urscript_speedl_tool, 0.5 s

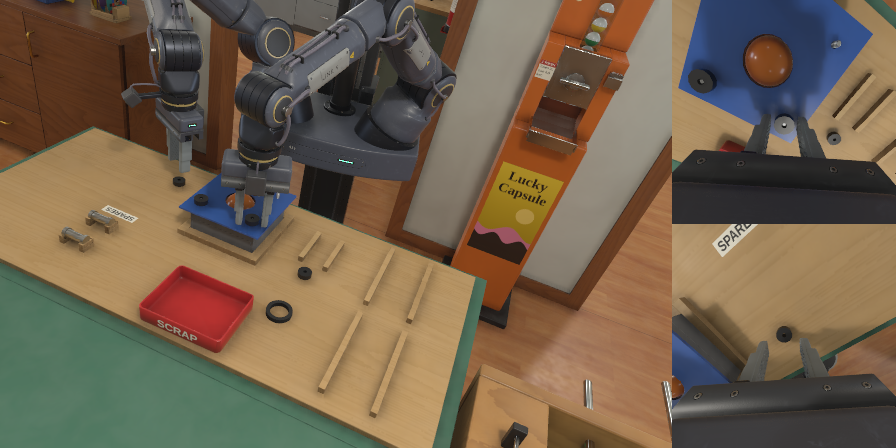R -219 560 898, 0 100 0, -62 0 78, 40. L -49 544 720, 0 100 0, 100 0 8, 33. Base. Camera 634, 11 59 80, 98 -18 0

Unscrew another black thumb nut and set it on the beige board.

speedl(in_tool([0.000, 0.000, 0.000, 0.00, 0.00, 0.00]), a=5) # right
rq_move(162) # right
speedl(in_tool([0.001, 0.000, 0.000, -0.01, 0.00, 2.24]), a=5) # left
rq_move(178) # left
set_base([0.000, 0.000, 0.000])
